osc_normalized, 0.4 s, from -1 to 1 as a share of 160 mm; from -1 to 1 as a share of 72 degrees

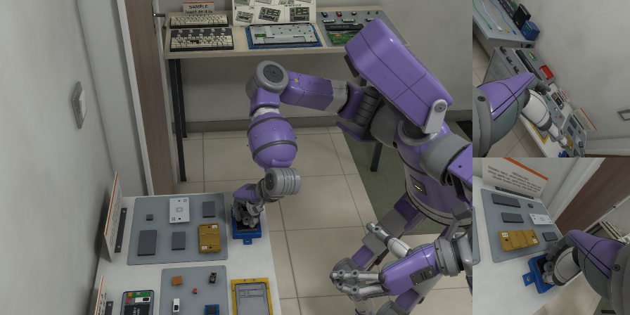R 510 -174 50, 0 0 -100, 20 -98 0, 26, tips 15 26 124, 24 67 125, 7 67 125, -10 40 66. L 547 233 341, 18 -93 -31, -91 -28 31, 96, tips 15 12 123, 21 -106 124, 4 -106 125, -13 -107 122. Base. Camera 1032 613 1029, -41 -66 -63, -85 53 -1

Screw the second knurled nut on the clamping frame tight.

[-0.003, 0.006, -0.001, 0.004, 0.007, 0.713, 0.45, 0.000, 0.000, 0.000, 0.000, 0.000, 0.000, 0.000, 0.000, 0.000, 0.000, 0.000, 0.000, 0.000, 0.000, 0.000, 0.000, 0.000, 0.000, -1.00, 0.000, 0.000, 0.000, 0.000, 0.000, 0.000, 0.000, 0.000, 0.000, 0.000, 0.000, 0.000, 0.000, 0.000, 0.000]
